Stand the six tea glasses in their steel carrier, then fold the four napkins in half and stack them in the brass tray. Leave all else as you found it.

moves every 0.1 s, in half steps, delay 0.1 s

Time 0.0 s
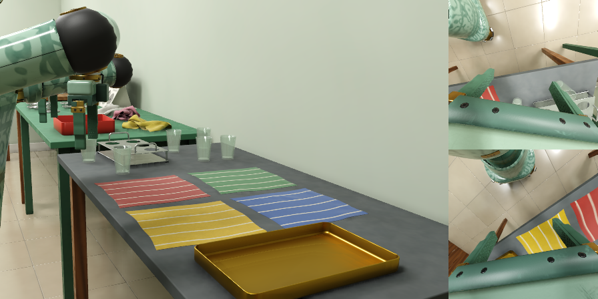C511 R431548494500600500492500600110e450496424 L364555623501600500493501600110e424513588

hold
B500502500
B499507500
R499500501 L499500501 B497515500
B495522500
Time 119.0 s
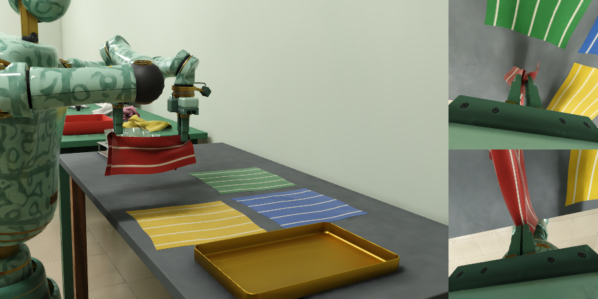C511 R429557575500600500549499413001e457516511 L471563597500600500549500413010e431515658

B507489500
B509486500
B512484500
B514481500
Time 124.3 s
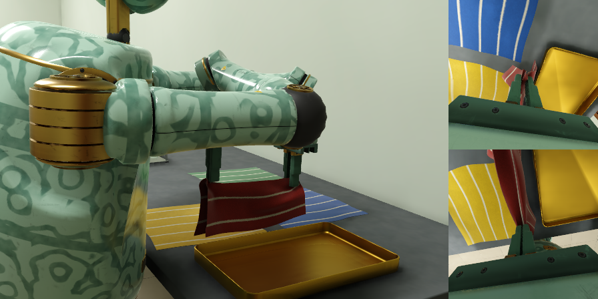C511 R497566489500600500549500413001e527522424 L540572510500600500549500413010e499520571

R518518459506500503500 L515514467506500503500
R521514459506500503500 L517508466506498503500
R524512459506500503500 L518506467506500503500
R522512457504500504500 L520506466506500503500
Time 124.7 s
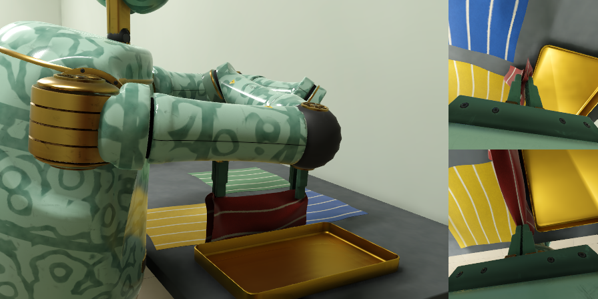C511 R501571481498600504549505413001e531527414 L543576504498600504549504413010e506522564

R522512457503500503500 L518506465504500501500
R521512459504500501500 L517508466506500500500
R521514459506500503500e504528439 L517508469507500501500
R522516460509500506500 L518510467510500504500
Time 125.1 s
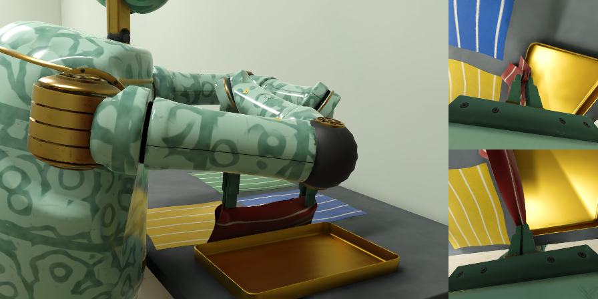C511 R506574472496600508549509413001e533531401 L547578497496600508549509413010e513521556

R521518462509500506500 L518512467509500506500
R520520463510500504500 L517512469510500504500
R520520463511500506500 L515512470511500506500
R520520460511500506500 L515512470511500506500
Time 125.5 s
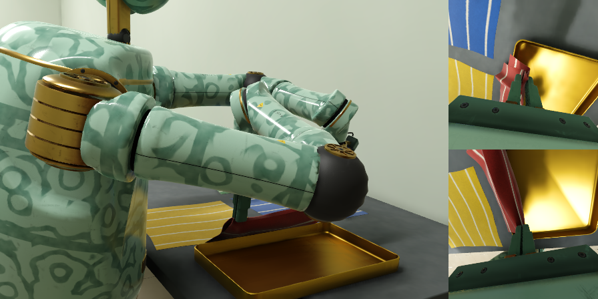C511 R510578464492599514548516414001e533538388 L551581490492599515548517414010e519521545

R520520460511500506500 L515512470510500504500
R520520463511500506500 L515512473510500504500
R520520463510500507500 L517514472511500506500
R520522463510500507500 L517514472511500506500
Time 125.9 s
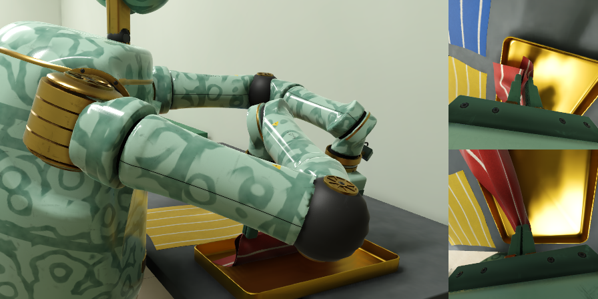C511 R515582456487597523547526416001e529544373 L555584483487597523547526416010e524521533

R520524463511500506500 L515514470510500504500
R518524465510500504500 L514516472510500504500
R517524466510500504500 L514516472510500504500
R518524467509500506500 L514516474510500504500
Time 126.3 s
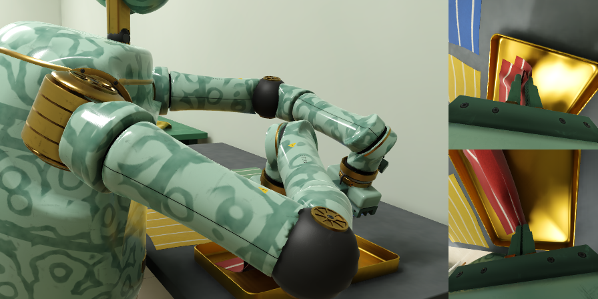C511 R519587448483594530546535418001e523548360 L558587477483594530546535418010e526523519

R517522469509500506500 L513514479509500503500
R514518474507500504500 L510512482506500503500
R510514482506500503500 L507508484504500501500
R506510489504500501500 L504504490504500501497
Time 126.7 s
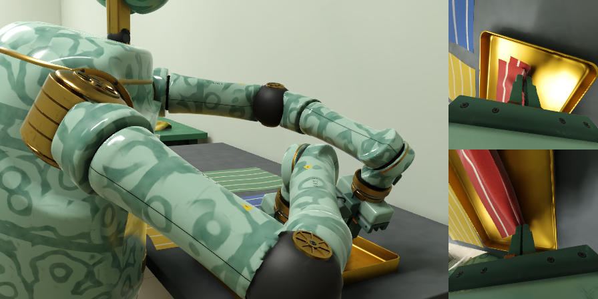C511 R523592441479591537544542421001e517551351 L561591472479591536545542421006e526527505

R501504493
L501500499
hold
hold
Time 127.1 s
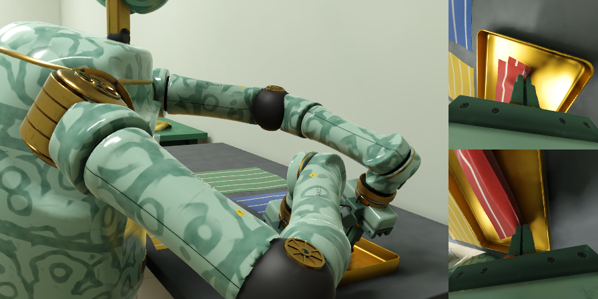C511 R524594440479590538544544422001e516551350 L562591471478590538544543422003e526527503

L499498501500502500505
hold
hold
hold
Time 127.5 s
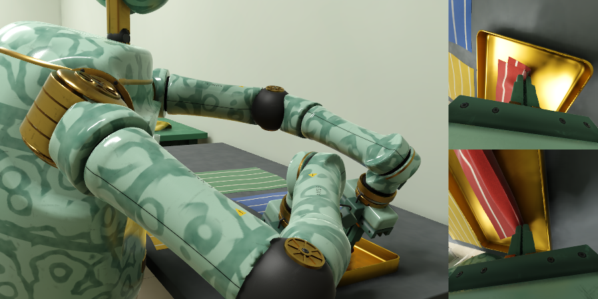C511 R524593440479590538544543422001e516551350 L562591471479590538544543421003e526527504

hold
hold
R497498500
L500498503
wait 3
R497498500500500500527 L500500500501500499532
hold
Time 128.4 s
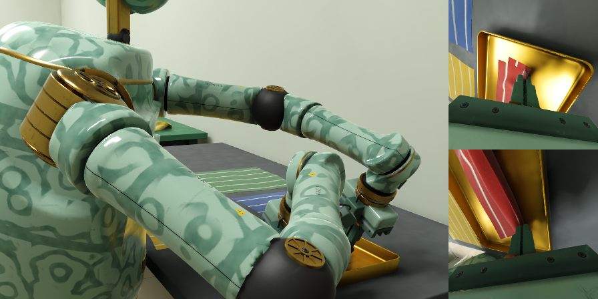C511 R524593440479590538544543422001e516551350 L562591471479590538544543421003e526527504

hold
R500500500
hold
hold
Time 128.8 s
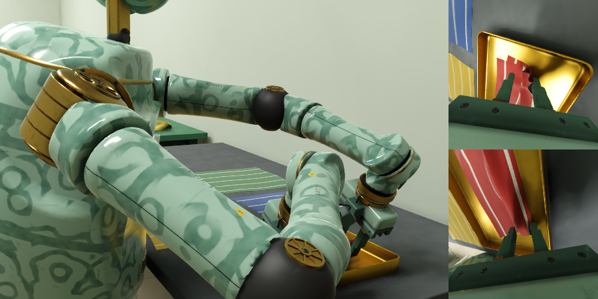C511 R524593440479590538544543422028e516551350 L562591471479590538544544422035e526527504

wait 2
R500496500 L500496497
R500492497499500499500 L504494490497500500500
R501486496496500499500 L508488480496500499500
R501480493494500497500 L513484473494500497500
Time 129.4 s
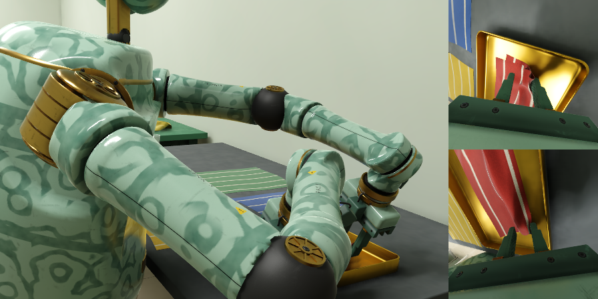C511 R524592439479591537545542421028e516550350 L563590469479591537544542421035e526527502

R501474493494500497500 L514478472493500496500
R503468494493500496500 L513474476491500494500
R501464496489500494500 L510468482490500493500
R500462497486500492500 L507466487487500493500
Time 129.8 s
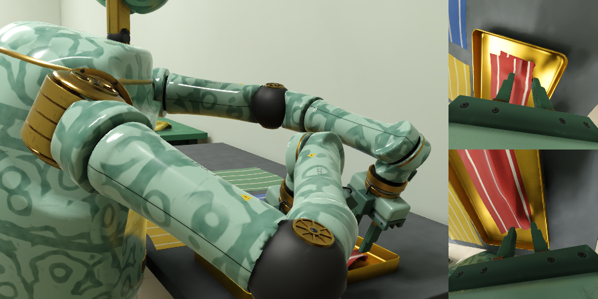C511 R525586438482593531546536419028e519545351 L566585464483593531545536418035e526524499

R500462497486500492500 L504464490486500492500
R501462499487500493500 L504464493487500493500
R499466499489500494500 L503466494489500494500
R499470499489500494500 L501470496489500494500
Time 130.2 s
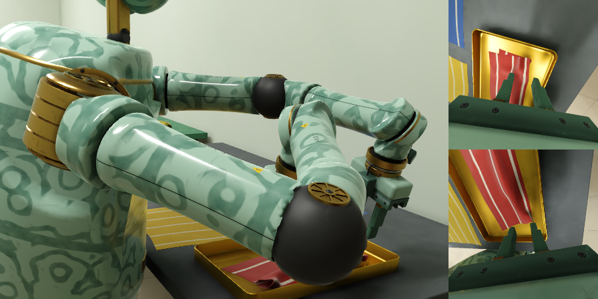C511 R525578438487596523547527416028e523540354 L567578462487596523547527416035e527521504

R499476499490500496500 L501476496491500494500
R500480500494500497500 L500482497494500497500
R500488500 L500488497
hold
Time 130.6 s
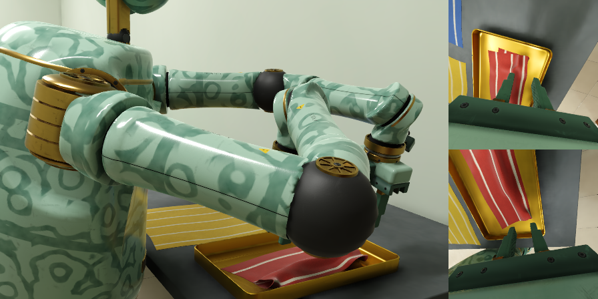C511 R525574437490598518548520415028e526534357 L567574461490598518548520414035e527518508

hold
hold
R500498500499500499500 L497510503494500497509
L494522506491500494500
R499498501 L489536511486500492500
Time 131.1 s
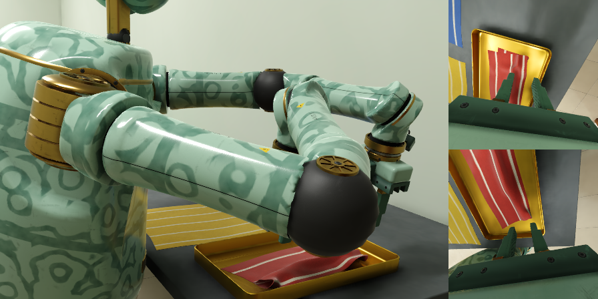C511 R525574437490598518548520415028e526534357 L567574461491598517548519414044e527518509

L487544513482500490500
L487548513482500490500
L490548510483500492500
L493544507489500494500
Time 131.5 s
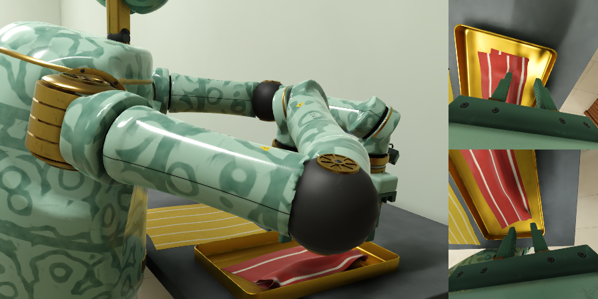C511 R525573437491598517548520414028e526533357 L565583464498600505549505413044e526526522

L496538504
L497528500
L499520499
hold
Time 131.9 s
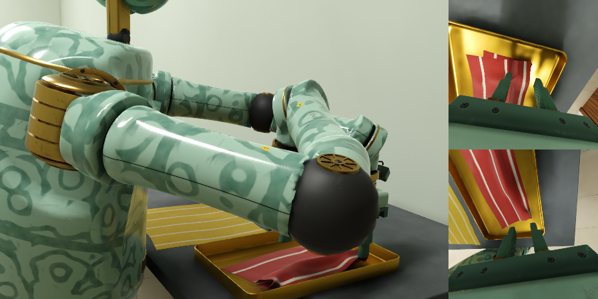C511 R525574437491598517548520414028e526533357 L565592465500600500549500413044e524533526

L499502501
hold
hold
L499500499
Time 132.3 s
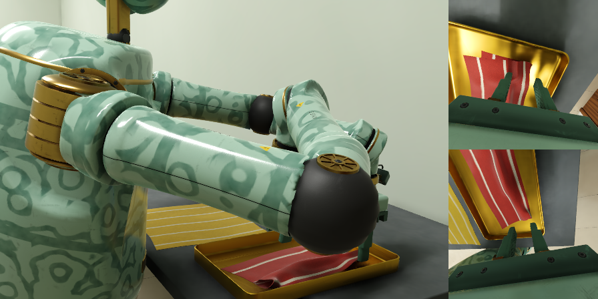C511 R525573437491598517548520414028e526533357 L565593465500600500549500413044e524533526

L499502499
L499504499
L499506501
L499508501
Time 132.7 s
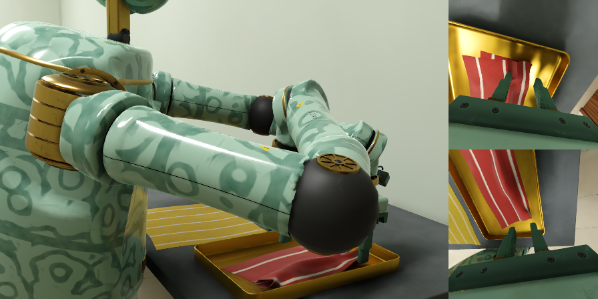C511 R525574437491598517548520414028e526533357 L565594465500600500549500413044e524534526

L499506501
L500506500
hold
hold
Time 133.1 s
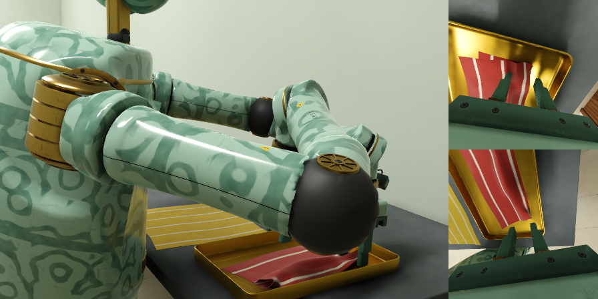C511 R525574437491598517548520414028e526533357 L565595465500600500549500413044e524535526

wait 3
L497500500
L497502500
L500504500
hold
L499502499
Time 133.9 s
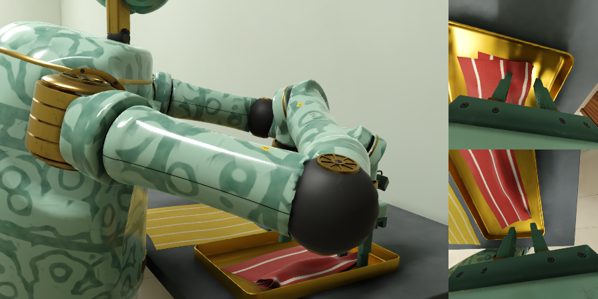C511 R525573437491598517548520414028e526533357 L565596465500600500549500413044e524535526

hold
hold
L499498501500500500496
hold
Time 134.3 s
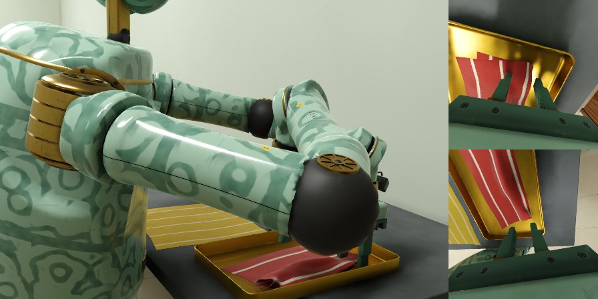C511 R525573437491598517548520414028e526533357 L565596465500600500549500413044e524536525

L500498500500500500496
hold
L499500499500500500496
hold
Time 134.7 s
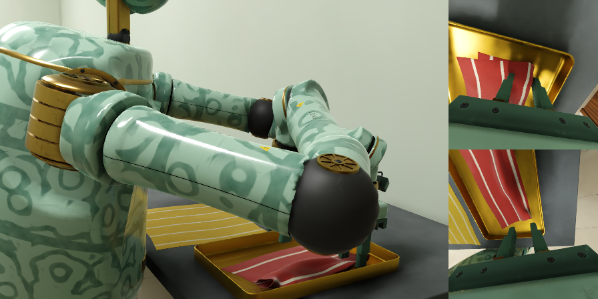C511 R525574437491598517548520414028e526533357 L565596465500600500549500413036e524536525

L499500501500500500496
hold
L499498501500500500496
hold
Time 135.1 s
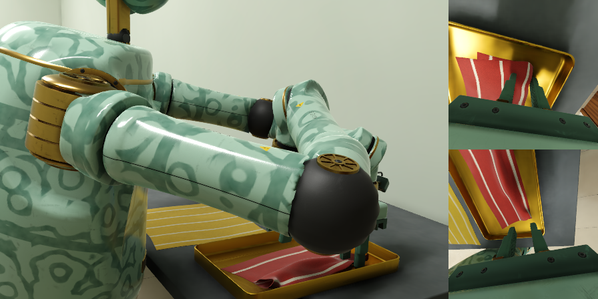C511 R525574437491598517548520414028e526533357 L565596465500600500549500413028e524536525

L499498499500500500496
hold
L500500500500500500496
hold
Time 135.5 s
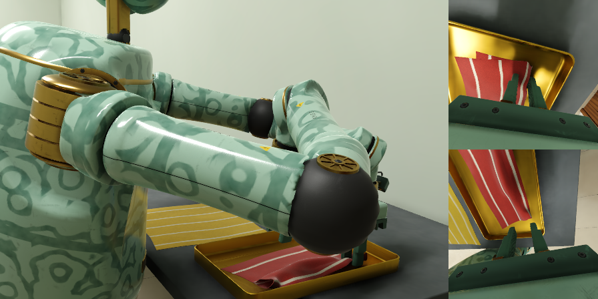C511 R525574437491598517548520414028e526533357 L564596465500600500549500413020e524536525

L500498500500500500496
hold
L497498500500500500497
hold
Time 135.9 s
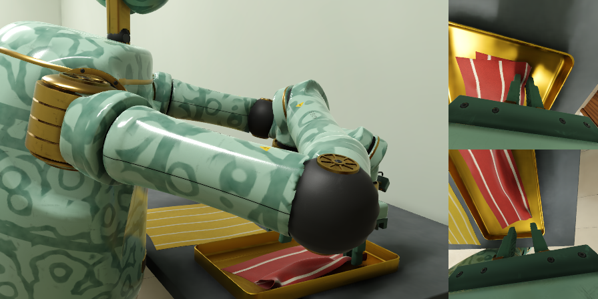C511 R525574437491598517548520414028e526533357 L565596465500600500549500413009e524536525

L499500501500500500497
L500500500
L500500500500500500497
hold
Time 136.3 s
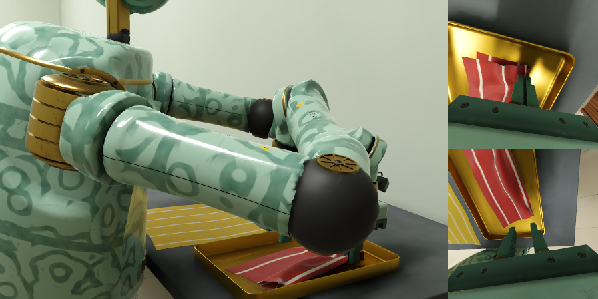C511 R525574437491598517548520414028e526533357 L565596465500600500549500413003e524536525

hold
L500500500501500499505
hold
L499500499500500500500
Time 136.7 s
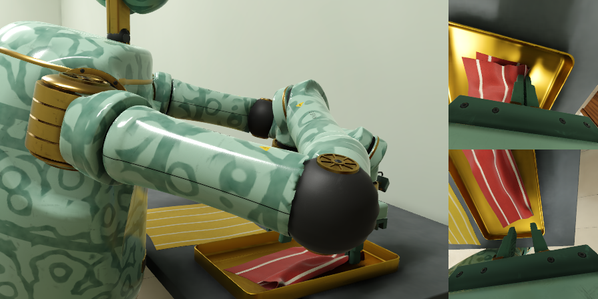C511 R525573437491598517548520414028e526533357 L565596465500600500549500413002e524536525

hold
hold
L499498501
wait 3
L500498497503500500500
L501494496506500503500
L504490496507500504500
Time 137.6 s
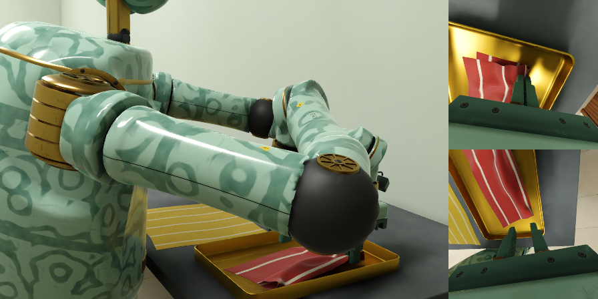C511 R525573437491598517548520414028e526533357 L565596465500600501549501413002e524535525

L506490494509500506500
L506490494511500506500
L506490491511500506500
L507492490514500506500
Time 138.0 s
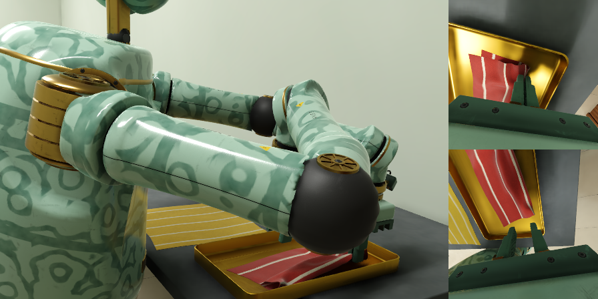C511 R525573437491598517548520414028e526533357 L566595464496600507549509413002e525533518

L507492490516500507500
L507494490516500507500
L506496491513500507500
L504496493511500506500
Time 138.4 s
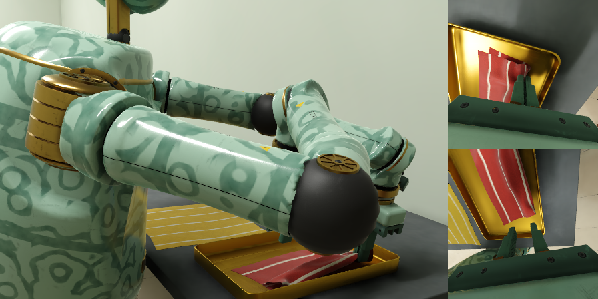C511 R525574437491598517548520414028e526533357 L567593462490598518548520415002e526531507

L504496493510500504500
L503498494509500503500
L501498496
L499498499501500501500
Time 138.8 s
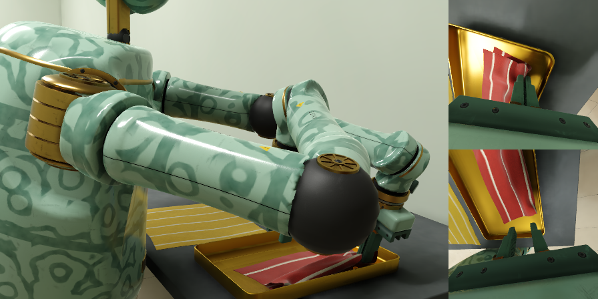C511 R525573437491598517548520414028e526533357 L568593460486596525547529416002e525531498

hold
hold
L500500500500500500520
hold
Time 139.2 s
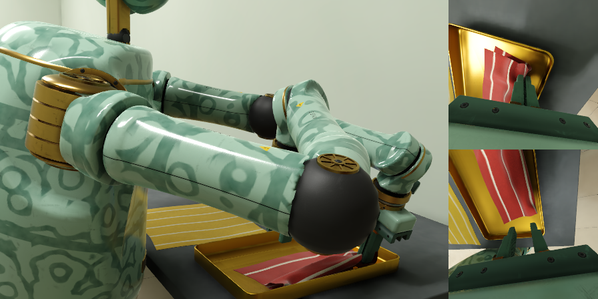C511 R525573437491598517548520414028e526533357 L568593460486596526547529417002e525531496

hold
hold
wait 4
L499496499
L500490497
